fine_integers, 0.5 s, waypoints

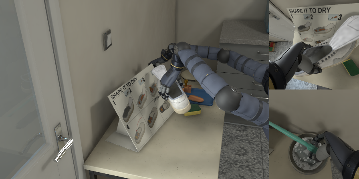R 744 -416 90, 12 34 -94, 94 -34 -1, 38, tips 15 20 124, 23 73 126, 6 73 125, -10 43 56, -22 41 51. L 576 31 237, -29 -28 -91, -84 -38 39, 80, tips 15 -2 124, 21 -99 126, 4 -93 126, -13 -93 122, -28 -95 107. Camera 485 1271 905, 19 -86 -47, -98 -20 -4
74353,-41600,9013,-23723,-16650,-4302,3783,1514,1981,12427,2341,7260,12558,561,7270,12498,-1042,4302,5587,-2185,4138,5098,57646,3142,23654,23190,-14456,-1457,7954,1544,-159,12442,2086,-9923,12621,424,-9302,12558,-1287,-9311,12184,-2782,-9511,10694

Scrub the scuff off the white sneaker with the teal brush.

73769,-41147,17673,-23057,-17341,-5081,2306,1819,5296,11347,2165,5385,12064,525,5605,11912,-1018,4251,5593,-2125,4086,5147,57550,3166,23845,23166,-14482,-1427,6443,1725,-4360,11830,2010,-8701,12857,581,-7989,12513,-1254,-8955,12242,-2762,-9508,10744
